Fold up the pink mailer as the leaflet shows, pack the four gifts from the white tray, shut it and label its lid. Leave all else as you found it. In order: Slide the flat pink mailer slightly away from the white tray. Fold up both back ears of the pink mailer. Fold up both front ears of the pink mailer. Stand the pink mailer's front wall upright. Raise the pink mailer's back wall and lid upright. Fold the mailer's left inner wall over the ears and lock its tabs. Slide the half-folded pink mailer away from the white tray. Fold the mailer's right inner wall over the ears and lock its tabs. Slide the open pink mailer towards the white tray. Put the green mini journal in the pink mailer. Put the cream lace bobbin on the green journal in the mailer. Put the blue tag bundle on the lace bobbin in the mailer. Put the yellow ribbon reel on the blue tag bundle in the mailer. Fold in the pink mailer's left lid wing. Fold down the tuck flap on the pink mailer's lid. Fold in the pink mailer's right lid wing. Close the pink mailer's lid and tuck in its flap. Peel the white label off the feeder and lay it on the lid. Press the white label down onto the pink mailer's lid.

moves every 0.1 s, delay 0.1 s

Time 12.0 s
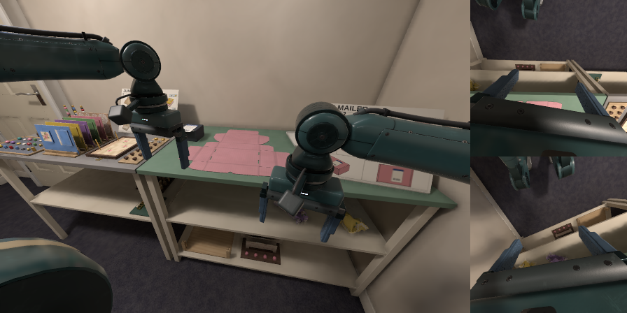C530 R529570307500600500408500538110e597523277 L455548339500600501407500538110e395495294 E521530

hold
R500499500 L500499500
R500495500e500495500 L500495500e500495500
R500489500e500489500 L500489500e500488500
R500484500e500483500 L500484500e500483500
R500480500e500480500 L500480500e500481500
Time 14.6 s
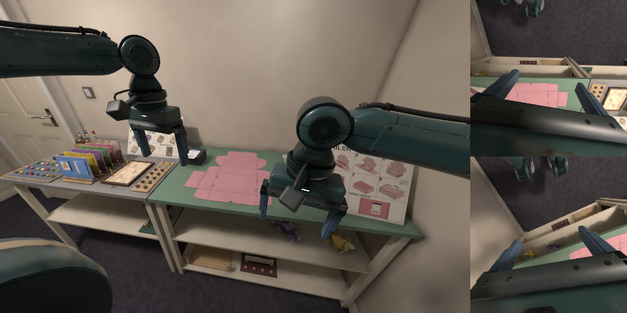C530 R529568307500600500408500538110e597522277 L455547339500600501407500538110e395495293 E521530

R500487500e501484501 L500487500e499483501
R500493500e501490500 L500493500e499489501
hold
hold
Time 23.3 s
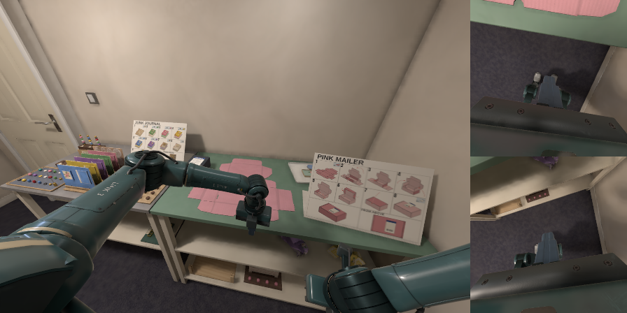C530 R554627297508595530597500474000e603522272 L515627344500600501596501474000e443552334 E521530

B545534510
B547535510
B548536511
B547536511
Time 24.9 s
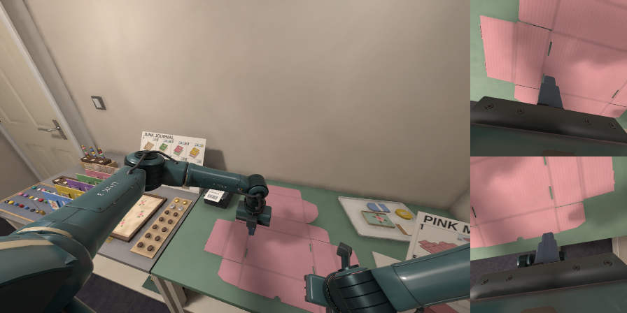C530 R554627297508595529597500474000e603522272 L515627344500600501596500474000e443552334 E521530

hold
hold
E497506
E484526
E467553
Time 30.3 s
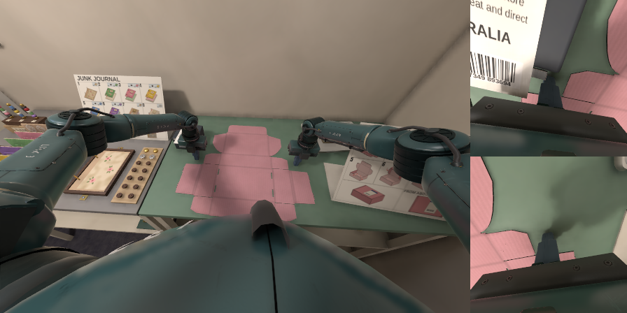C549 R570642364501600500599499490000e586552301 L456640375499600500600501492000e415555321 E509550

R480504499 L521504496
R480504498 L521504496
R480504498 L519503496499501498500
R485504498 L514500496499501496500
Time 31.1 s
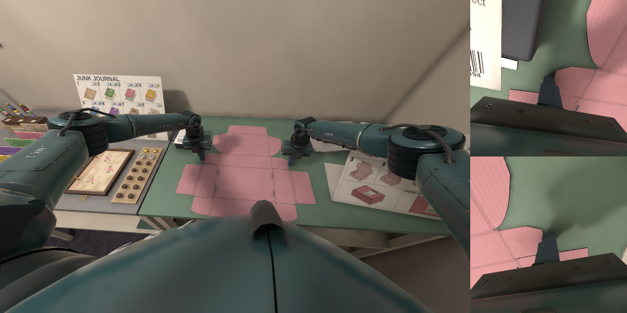C549 R564642364502600500599498490000e583551302 L463638374511599499599489491000e413555320 E509550

L514488498499501487500
L516486498499501489500
L519485498499501490500
L524485497499501490500
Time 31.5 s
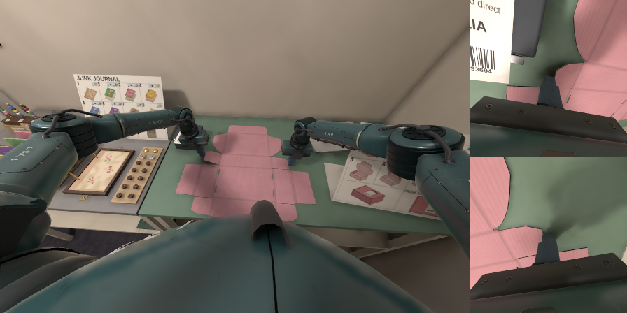C549 R564642364503600500599497490000e583551302 L464633374523597498597477491000e410555318 E509550

L528487497499500491500e502497502
R490504499 L530492497499500492500e506499503
L528493498499500492500
L530500497499500493500
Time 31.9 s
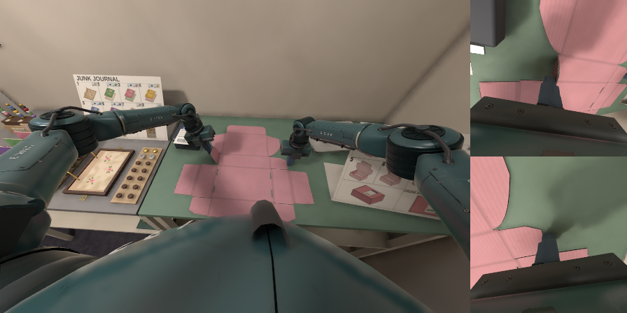C549 R563642364501600500600499490000e583551302 L477627372536593496593463491000e411554319 E509550

L530507497500500496500
L527514498500500500500
L523519499500500503500
L522520498501500504500
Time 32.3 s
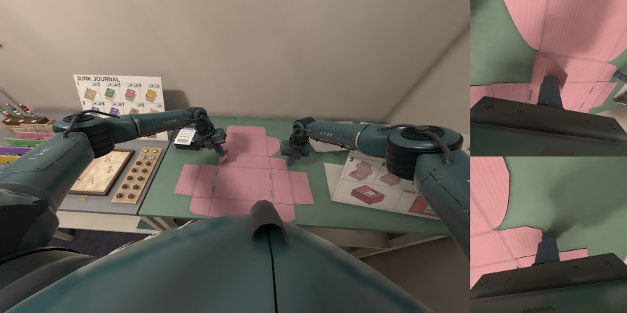C549 R563642364501600500600499490000e583551302 L489632371537593496592462492000e420558321 E509550

L522518498501500504500
L514517499
R493504499 L505516500
R490504499 L500512501
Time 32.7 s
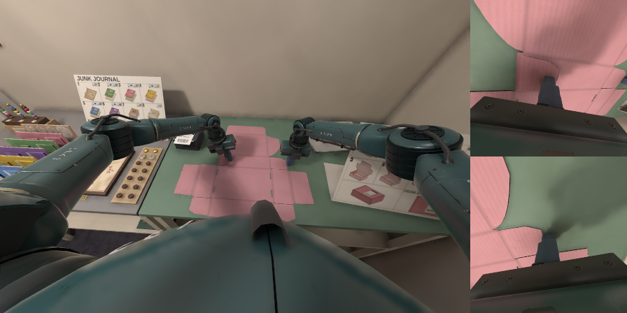C549 R563643364501600500600499490000e583551303 L495638370534594497594466491000e426560323 E509550

R486503500
R485500500499499505500
R486496500500499509500 L500512500
R488493500501499512500
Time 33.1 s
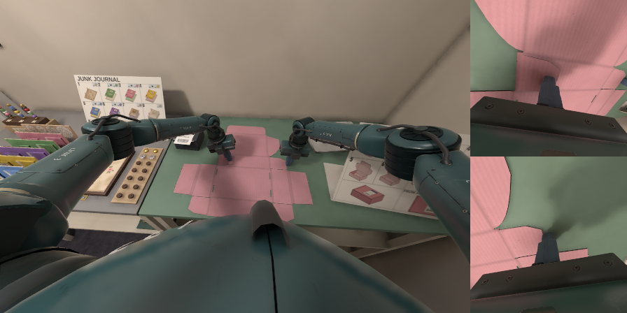C549 R562642364499600500599501490000e583552303 L495638371534594497594466491000e427560323 E509550

R488491500501499515500
R487490501501499514500
R486489501500499512500
R484487501500499511500
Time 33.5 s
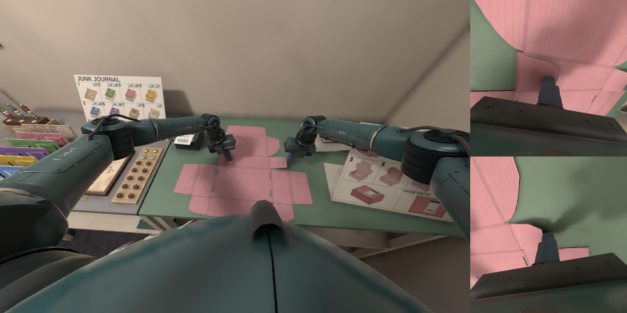C549 R561638365483598502598517490000e589551300 L495638371534594497594466491000e427560323 E509550

R482486501500500510500
R477486501500499509500
R473488501500499509500
R470492502500500508500e496498503
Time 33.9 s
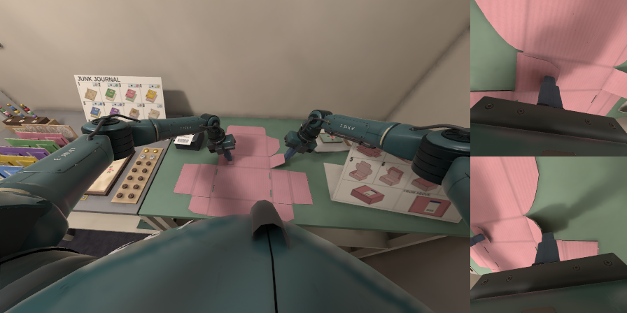C549 R555631365470595503595530491000e593550298 L495638371534594498594466491000e427560323 E509550

R472493504500500507500
R471500504500500506500 L501512499
R470508503500500505500
R473515503500500501500
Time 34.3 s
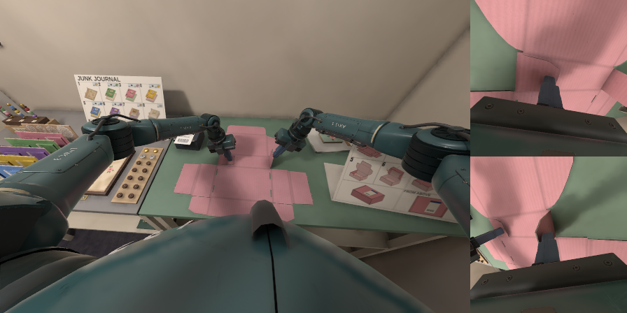C549 R542629366461592503592539491000e590550300 L495638371534594497594466491000e427560323 E509550

R476519503500500498500
R478521503499500496500
R480520503499500496500
R487519503500500497500
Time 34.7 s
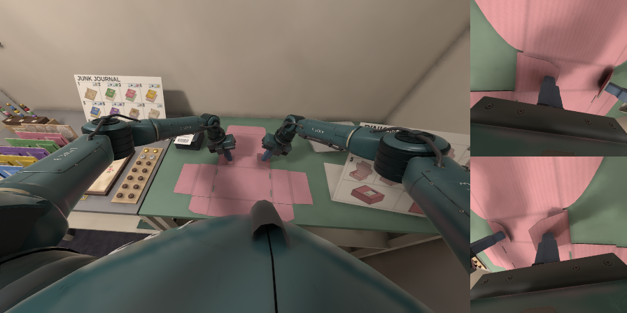C549 R531637367464593503593536491000e580554303 L495638371534594497594466491000e427560323 E509550

R496517502
R500511501
hold
hold
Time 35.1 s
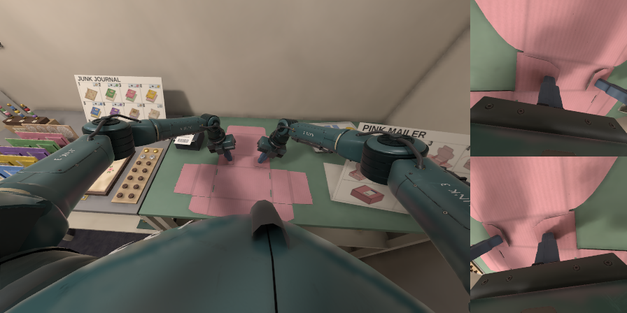C549 R529640368466594503594534491000e575557304 L495638372534594498594466491000e427561323 E509550

R513489498500500501500 L486493499499501499500
R527470495500501502500 L469476500499501498500
R541465494500501498500 L455467503500500501500
R545473490499500494500 L452471499500500505500
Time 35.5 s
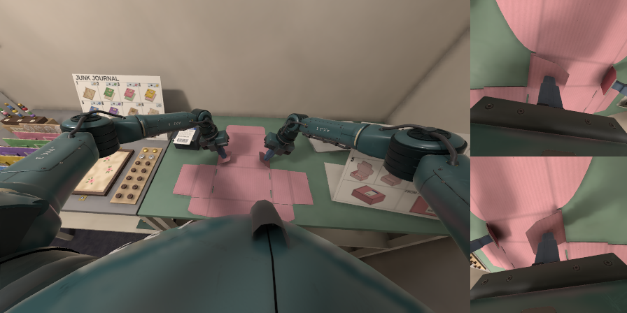C550 R537632365465594504593535490000e584552301 L486631370535594497593465491000e419557320 E509550

R537489476499500492500 L458487484500500508500
R525501459499500491500 L466500466500500509500
R517506448499500491500e530478482 L473505453501500509500
R513507444499500491500e523478485 L476507448501500509500
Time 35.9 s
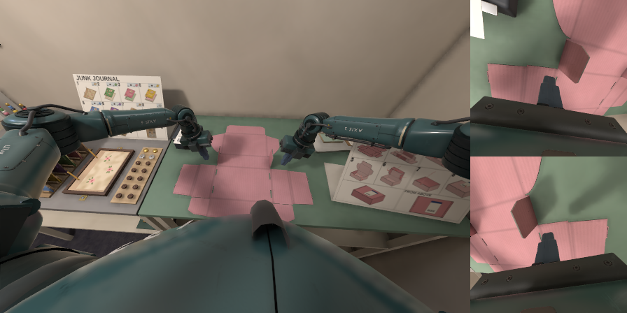C550 R551628351477597503597523490000e599542295 L468626361523597498597477491000e404550316 E509550

R512509443499500491500e519484486 L478508446500500509500
R512509444498499491500 L478508446500501509500
R512508444498499491500e519497483 L478507446500501509500
R512509446499500491500e518507482 L479509448500500509500e484499485
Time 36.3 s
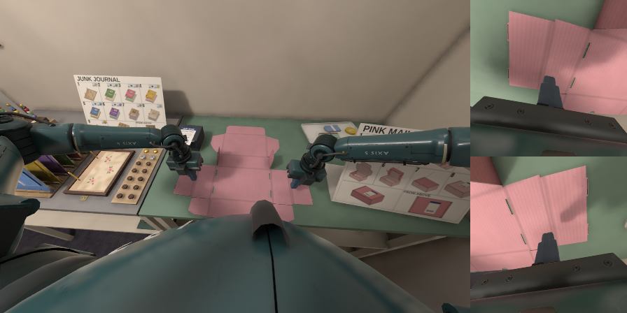C550 R556632326491600501599509490000e609535288 L458630337510600499599490490000e391548307 E509550

R509518458499500493500e513518486 L484518460500500507500e492503491
R505527473499500496500e505523493 L490526473500500505500e499510496
R502526487 L494525486e502509500
R500517497 L499518496e504507502
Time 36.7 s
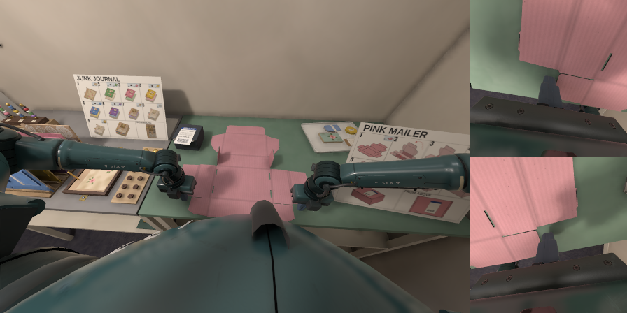C550 R559640310500600500600500490000e614541282 L452638321500600500600500490000e387549302 E509550

R496508500 L506509500
R491504501 L512503499
R487504501 L518503498
R485504501500500501500 L518503499
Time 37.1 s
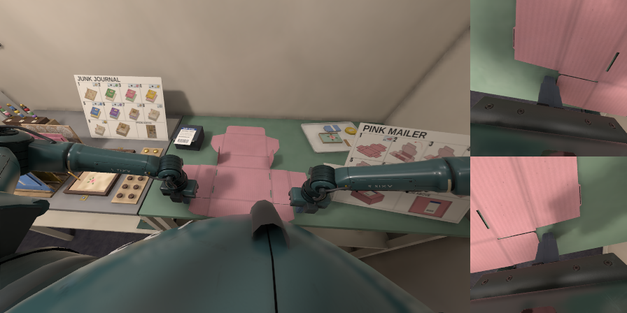C549 R558643310501600500599499490000e613544284 L454641321499600500600501491000e389552304 E509550

R487504501 L513499499499501496500
L510496499499501492500
L509492500499501488500
L509489499498501485500
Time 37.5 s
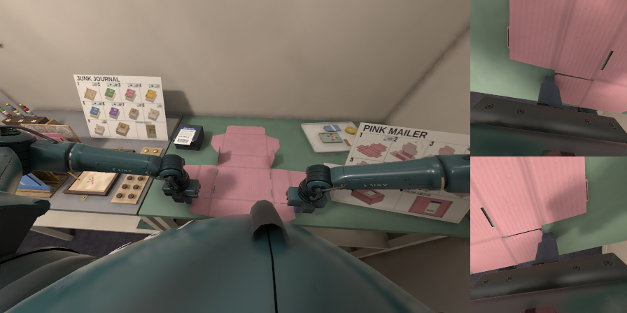C549 R557642310503600500599497490000e611544285 L456640321504600500600496491000e390552304 E509550

L510488499498501485500
L511487499499500487500
L513486499499500489500
L516485499499501490500
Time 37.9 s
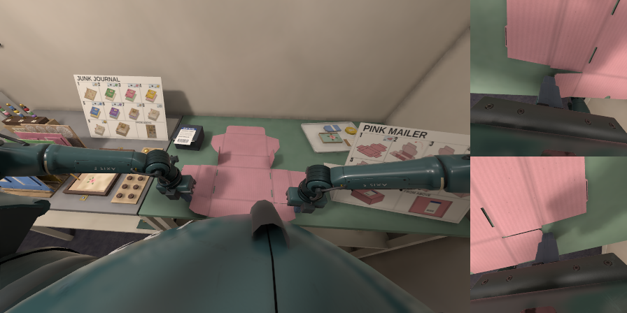C549 R557642310503600500599497490000e611544285 L457634321522598498597478491000e382549297 E509550

L520485499499501490500
L525486498499501491500
L529490498499501492500
L529493499499500492500e508503510
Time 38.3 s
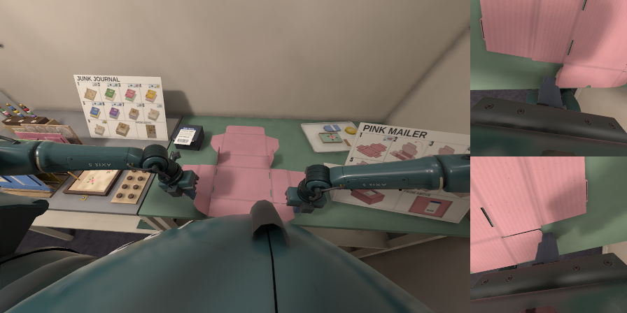C549 R556642310502600500599498490000e610544285 L465628320532595497594468490000e382548297 E509550

L529500498500500493500e511504513
L529507498500500495500
L527513499500500499500
L523518500500500503500
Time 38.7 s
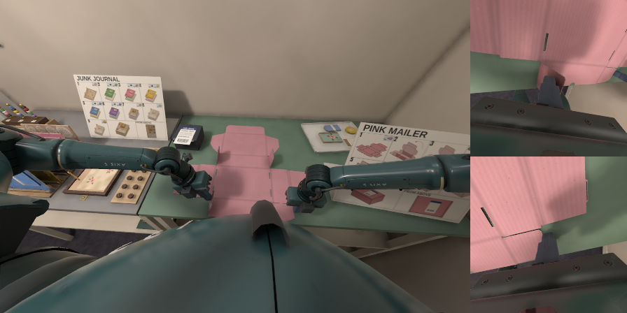C549 R556642310502600500599498490000e611544285 L478629319540592496591460491000e387550303 E509550

L523519503500500504500
L522519506501500504500
L514517504
L504516502500500501500
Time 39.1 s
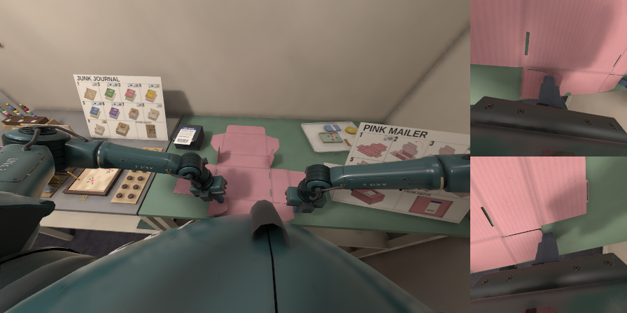C549 R556642310502600500599498490000e611544285 L488637320534594497593465490000e399557311 E509550

R490504501 L500511501
R487503501 L499511501
R486500501500500506500
R486496502500499510500
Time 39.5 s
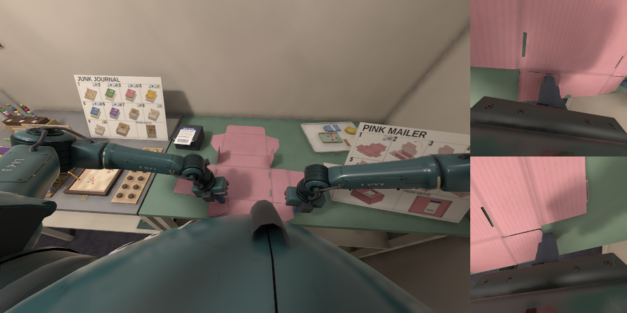C549 R556642311503600500599497490000e610544286 L488638320534594497594466490000e400559312 E509550

R488492502501499513500
R488489502502500516500
R489488502502499515500
R487487502501499513500
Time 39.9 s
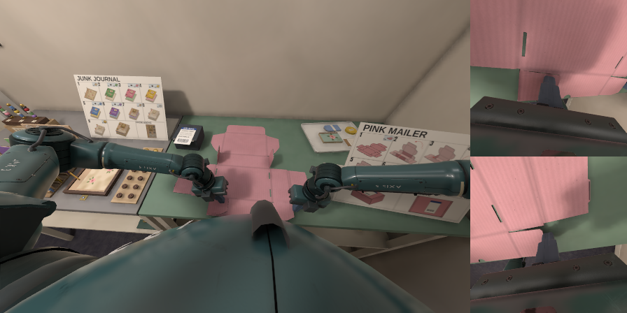C549 R555639311487599501599513489000e615544281 L488638320534594497594466490000e400558312 E509550

R485486502501499511500
R483485503501499511500
R478485503501499510500e502497498
R474486503501500509500e498498503
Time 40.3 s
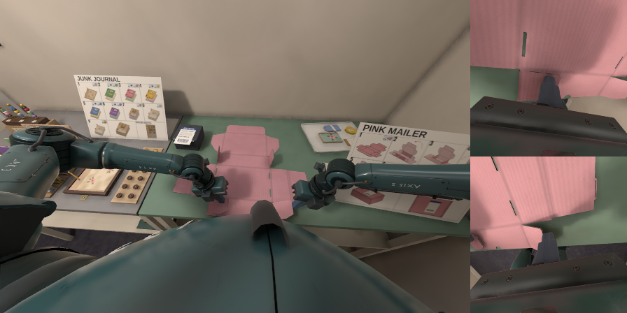C549 R552633311474597502596526490000e619542275 L488638321534594497594466490000e400558312 E509550

R472490503500500508500e496501506
R472492503500500508500e494503508
R470500504501500507500e490507512
R470507504501500505500e487509515
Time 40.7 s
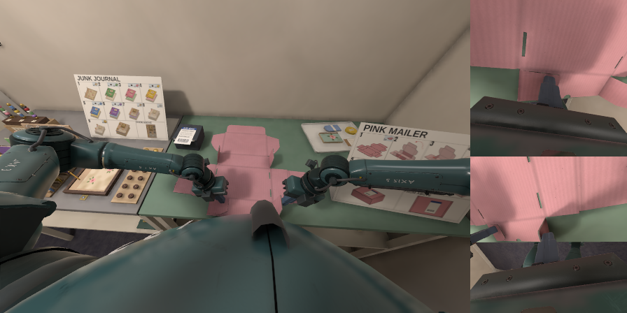C549 R539628312463593504592537490000e618542278 L488638320534594497593466490000e401558312 E509550

R474514503500500501500
R477519504499500497500
R478519508499500496500
R480518511500500496500
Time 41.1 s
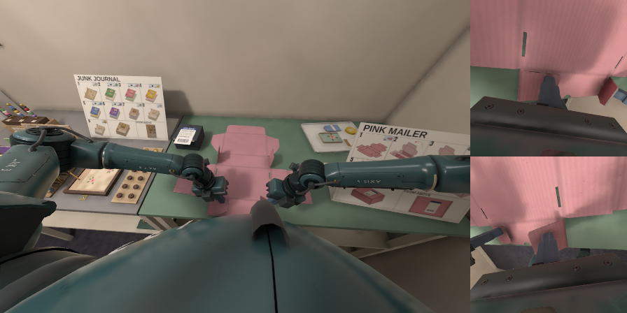C549 R528635314463593503592537490000e610547286 L488638320534594497594466490000e401558312 E509550

R488518508
R497516503
R501511502500500500500
hold
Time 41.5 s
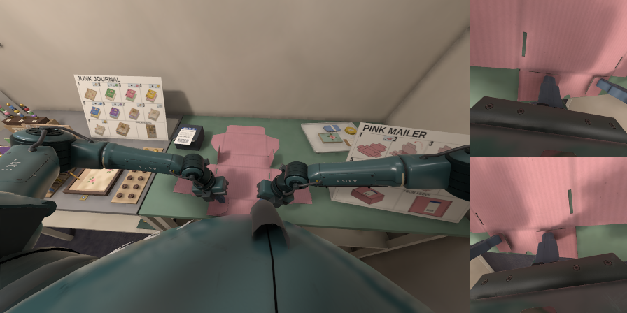C549 R523640316466594504593535491000e603552292 L488638321534594497594466490000e401559312 E509550

hold
R513489498500500501500e514488492 L487491498499500498500
R527470496e528475482 L471472498
R539465495500500498500e531472476 L458466499500500502500
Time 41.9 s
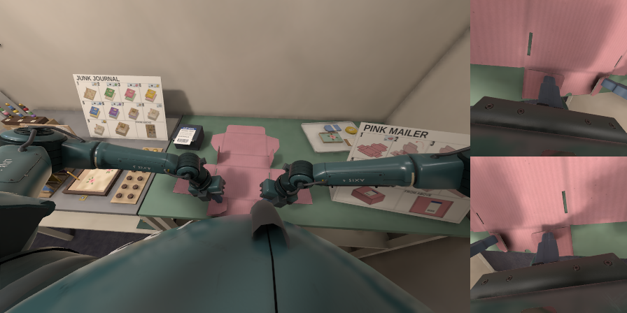C550 R527636315465594503593535490000e605549289 L484635319535594496593465491000e398557309 E509550

R543474498500500493540e524476479 L454473496502500507500
R529487519502500488540e501482501 L468488481507499511500
R510497541505501484540e478488524 L488501465512498514500
R498507551505501485540e465497533 L508510465514498518500
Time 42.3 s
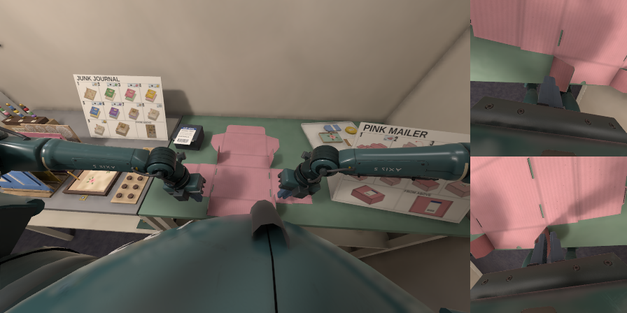C549 R541627320477597506597523491013e613539283 L468626314523597505597477489000e385548301 E509550

R494515553504501487540e460505532 L520513474514498519500
R494520554504501488540e457510529 L517508486509499513500
R494523549504501489535e457514524
R495525530503500493500 L499501500
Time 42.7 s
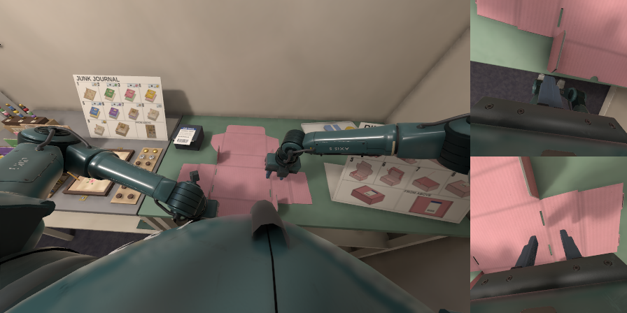C550 R539633343497599512599504490049e596541297 L474630304502598521599500490000e402559312 E509550

R497528511
R500526502
R500519500
R500517500
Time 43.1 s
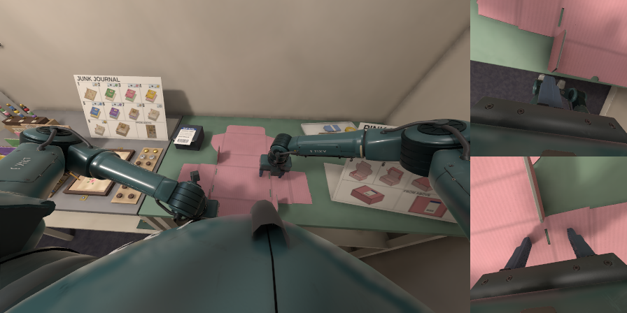C549 R538642349502599514600500490070e587548302 L474630305502598521599500490000e403559313 E509550

hold
hold
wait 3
L501501503
hold
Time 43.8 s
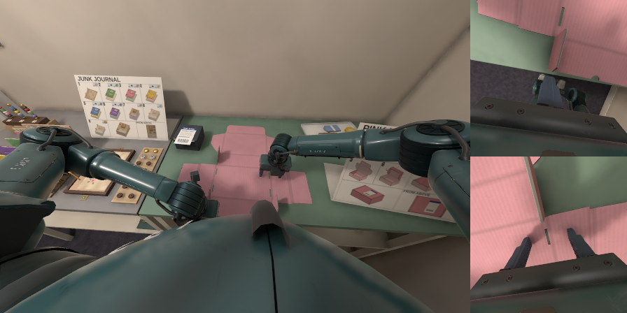C549 R538642349502599514600499490070e587548302 L474630305502598521599500490000e403559313 E509550

L501501503
hold
hold
hold
L500496510
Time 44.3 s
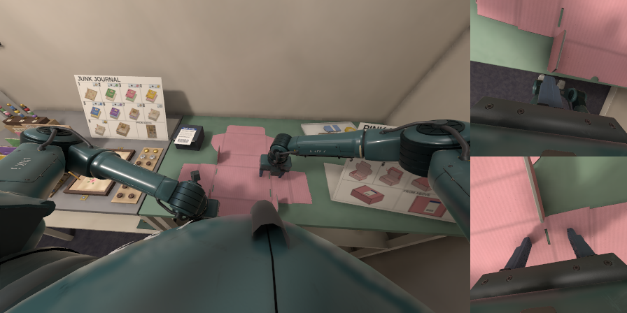C549 R538642349502599514600499490070e587548302 L474630305502598521599500490000e403559313 E509550

L501490519500499500500
L502487522
L502486523
L502487525
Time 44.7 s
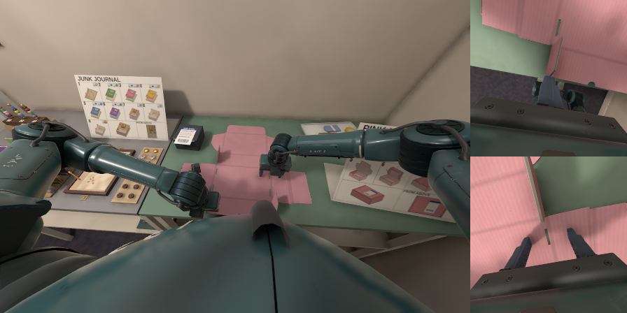C549 R538642350502599514599500490070e587548302 L475626310502598520600500490000e402556314 E509550

L502489527e499486504
L502493529
L502497530
L502501530
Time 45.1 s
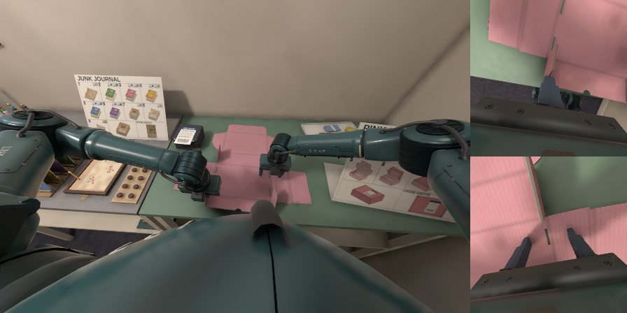C549 R538641350502599514599500488070e586548303 L476620320502598520600500490000e402550315 E509550

L502505529
L502509527
L501513525
L500515520
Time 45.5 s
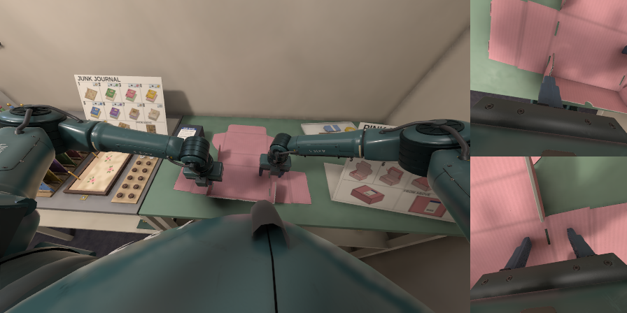C549 R538641350502599514599500489070e586548303 L477620332502598521600500490000e403549317 E509550

R501516498 L500516514
R501507496503498500500 L499514508
R501497494508498499500
R502494491517498498500
